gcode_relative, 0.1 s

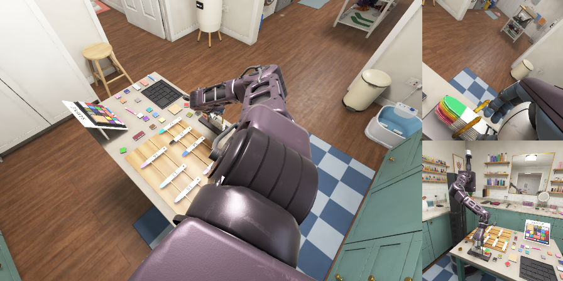R 321 -583 64, 4 -3 -100, -29 -96 2, 22, tips 12 21 104, 19 56 106, 5 56 105, -8 36 47, -18 35 43. Base. Head -64 56. Camera 82 -67 705, 24 -50 -83, -90 -44 0

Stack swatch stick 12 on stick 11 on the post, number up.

G91 G1 X3.6 Y1.8 Z13.1 A0.0 B0.0 C1.5 S27.0
M100 (thumb) 0.0 1.2 0.0
M100 (index) 0.5 -1.8 -0.6
